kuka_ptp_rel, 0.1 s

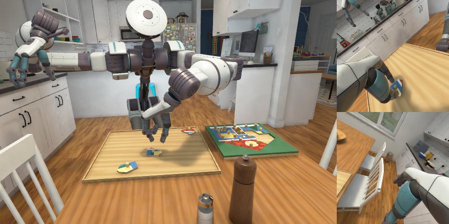R joints 118 99 -56 129 -105 93 -119, 520 -538 312, 0 0 -100, 82 -57 0, 119, tips 21 -14 152, 30 130 154, 6 130 155. L joints 120 19 -88 78 119 -73 -67, 741 -113 76, -1 0 -100, 50 86 0, 11, tips 21 -35 153, 23 -80 154, 8 -54 93. Torso joints 291. Base. Camera 1424 -269 407, -91 28 -31, 30 95 -4

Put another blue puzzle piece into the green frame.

R: PTP_REL {A1 -0.02, A2 0.08, A3 -0.06, A4 -0.07, A5 0.02, A6 -0.13, A7 -0.08}
L: PTP_REL {A1 -0.24, A2 -1.08, A3 0.00, A4 -1.17, A5 -0.12, A6 -0.88, A7 -1.20}
L: GRIP(11.1)
